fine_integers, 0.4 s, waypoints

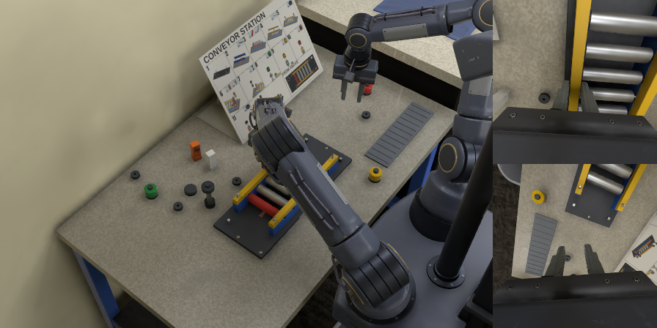R 430 -262 217, 0 1 -100, 90 43 0, 32. L 525 -19 67, 0 0 -100, -100 -2 0, 19. Base. Camera -188 850 1447, 43 -47 -77, -76 -65 -3
42961,-26173,21673,-16688,-26571,-82,3214,52539,-1862,6737,-22362,22027,59,1901,0,0,0

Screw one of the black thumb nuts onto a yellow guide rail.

43048,-26682,21279,-16820,-26501,-67,3214,52502,-1840,7528,-22489,21901,1,3214,2,3,2
